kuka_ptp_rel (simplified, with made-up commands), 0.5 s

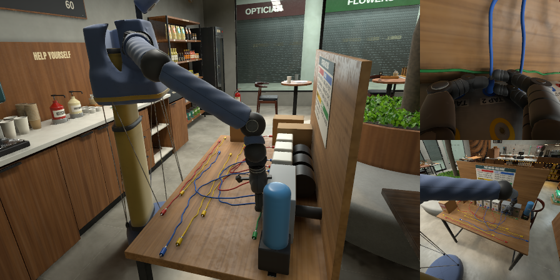R joints 71 68 -105 54 -53 24 5, 688 -855 34, 13 20 -97, 20 95 22, 6, tips 0 -14 156, 15 13 159, -15 16 160. Torso joints 916. Base. Camera 542 -1743 637, -5 94 -34, 100 4 -5

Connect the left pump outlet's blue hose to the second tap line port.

PTP_REL {A1 0.05, A2 0.90, A3 0.27, A4 1.58, A5 0.17, A6 -0.77, A7 0.41}
GRIP(27.7)
SET_thumb({thumb_x 0.0, thumb_y -11.2, thumb_z 3.7})
SET_index({index_x 0.0, index_y 9.7, index_z 2.5})
SET_middle({middle_x 0.0, middle_y 12.3, middle_z 2.5})
SET_base({forward 0.3, left -0.1, turn_left 0.04})
